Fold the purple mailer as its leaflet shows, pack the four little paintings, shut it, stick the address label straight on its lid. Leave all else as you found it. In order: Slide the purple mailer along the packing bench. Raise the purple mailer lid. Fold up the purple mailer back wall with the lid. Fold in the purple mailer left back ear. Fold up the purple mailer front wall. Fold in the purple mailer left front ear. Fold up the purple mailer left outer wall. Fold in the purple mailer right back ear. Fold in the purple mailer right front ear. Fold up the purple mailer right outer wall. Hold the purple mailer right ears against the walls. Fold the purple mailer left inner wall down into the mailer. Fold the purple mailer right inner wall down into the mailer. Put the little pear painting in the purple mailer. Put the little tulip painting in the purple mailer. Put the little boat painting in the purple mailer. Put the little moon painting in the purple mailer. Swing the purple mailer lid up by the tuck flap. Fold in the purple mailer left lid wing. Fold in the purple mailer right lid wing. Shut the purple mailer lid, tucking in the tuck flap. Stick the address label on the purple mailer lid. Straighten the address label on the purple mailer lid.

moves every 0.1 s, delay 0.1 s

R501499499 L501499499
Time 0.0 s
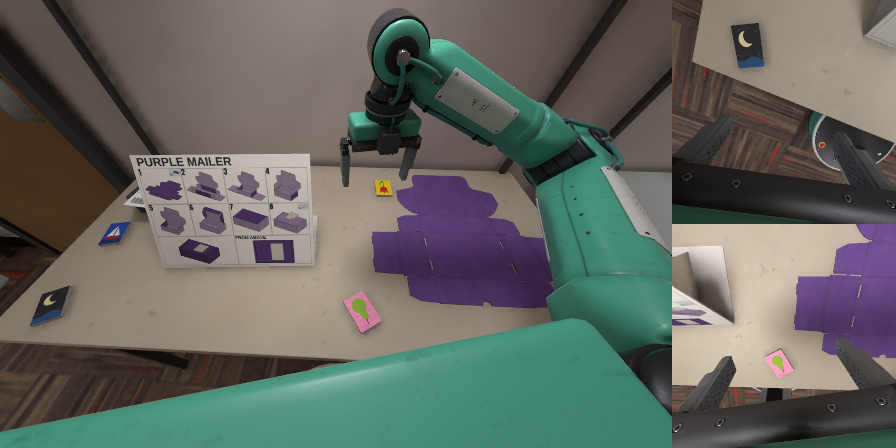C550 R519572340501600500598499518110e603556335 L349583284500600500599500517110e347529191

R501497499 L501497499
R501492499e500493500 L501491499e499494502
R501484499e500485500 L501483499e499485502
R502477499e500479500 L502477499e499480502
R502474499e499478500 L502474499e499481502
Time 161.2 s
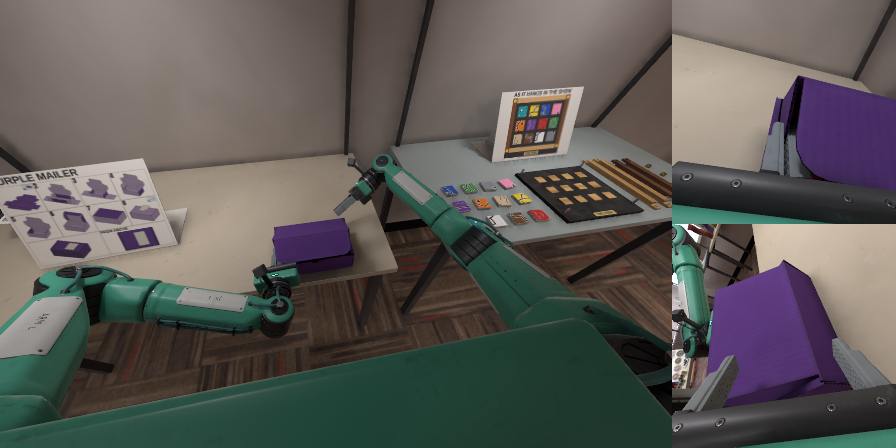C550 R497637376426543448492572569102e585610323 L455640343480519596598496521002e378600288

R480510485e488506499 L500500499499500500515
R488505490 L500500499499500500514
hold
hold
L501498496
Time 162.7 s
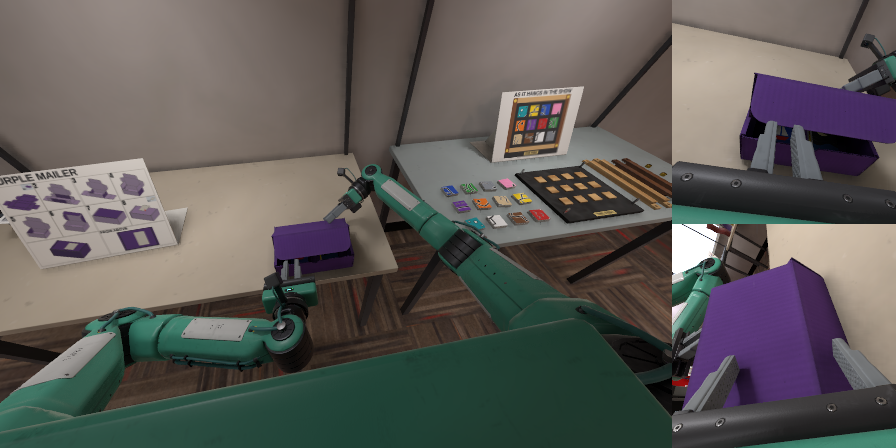C550 R490641371427538444488574566102e579613322 L473623323483535592598500518016e389623275

L540489518507500501500e550532488
L538491519507500501500e547527486
L524495512505500501500e528515490
Le509505496
hold
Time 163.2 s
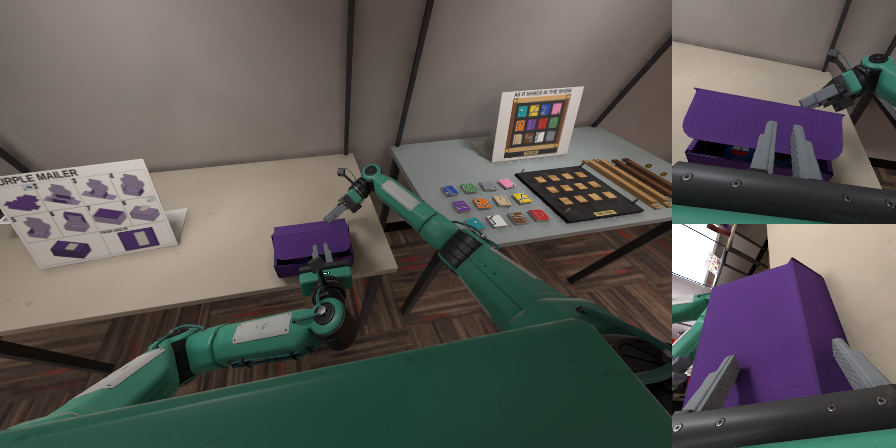C550 R490641371427538444488574566102e578613322 L489619331482526595598500519016e413638270

L499500499
hold
hold
R502499497501500500500 L500510505
R503500496 L501520510
R503501496502500500500 L500523508
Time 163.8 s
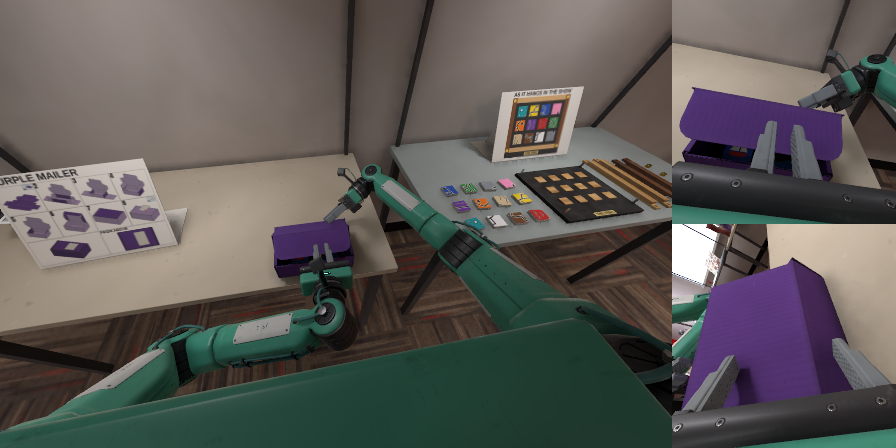C550 R490640371427538444488574566102e579613322 L489620332482526595598500518016e413638270

R501500497503500500500 L499521505e492500496
R500500497503500500500 L499519505500501500500
R499500498502500501500 L498517506
R499501499502500501500 L498515507
R500500499502500500504 L498513509
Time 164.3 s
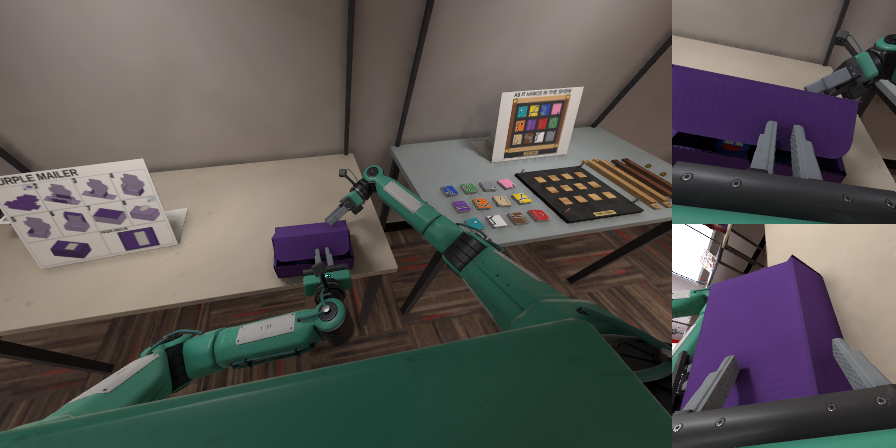C550 R491641370427540445487571569102e581614321 L489632337483526595598500518016e410639267

R500500498 L498511510
R500500498 L498509509
R500501498501500500500 L498507508
R500501498 L498505506
R500504497503500501500 L499504502e498498503
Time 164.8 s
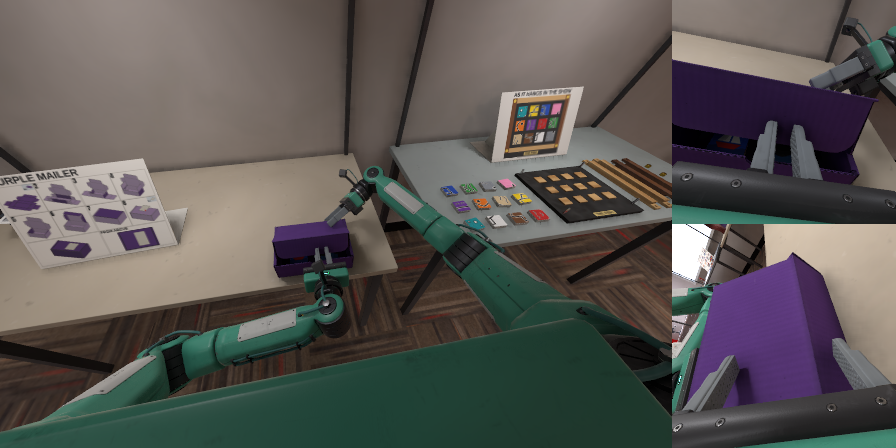C550 R491642370426541446487570571102e582615321 L488637342483526595598500517016e409639267

R500506497504500501500 L500505498
R500508496505500500500 L500504495
R500509495505500500500 L500502494
R500507496504500500500 L500500496
L500499498
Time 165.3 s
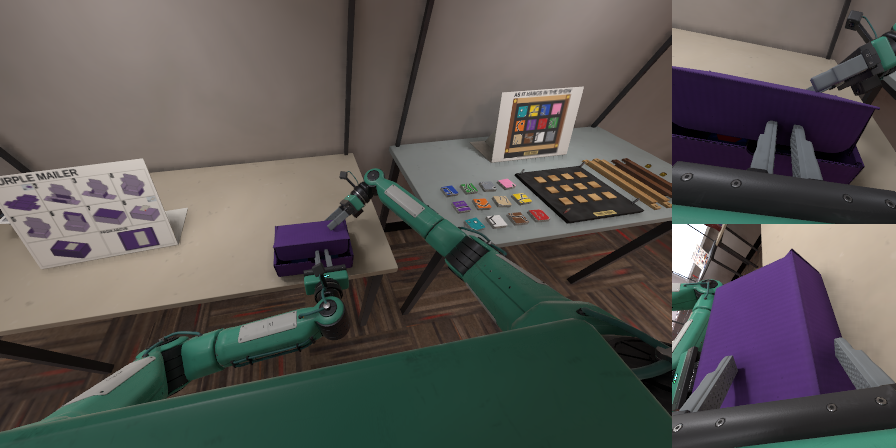C550 R491644369426543449486565574107e583616319 L488640341483526595598501517016e409639266

hold
hold
R498503498504499498500 L498495482
R497503498507497496497 L494492465e492504486
R497502498510495494500 L481493465e479500484
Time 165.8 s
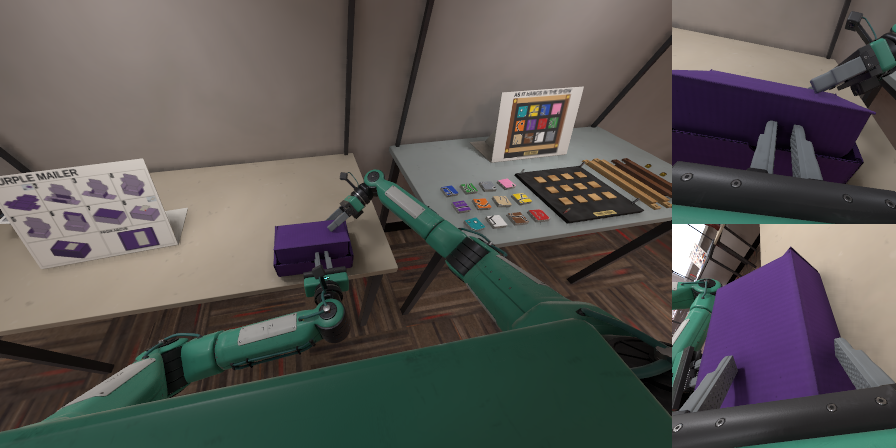C550 R491645368426544449487564576106e583616319 L488640337483526595598501517016e408640264

R499503497513494492497 L467495475e466494483
R499504498516494492500 L459498482e459490482
R499504498517494492500 L458498485e458486481
R500504498517495492500 L457498489e457483481
R501503499516496493496 L456498493e457479482
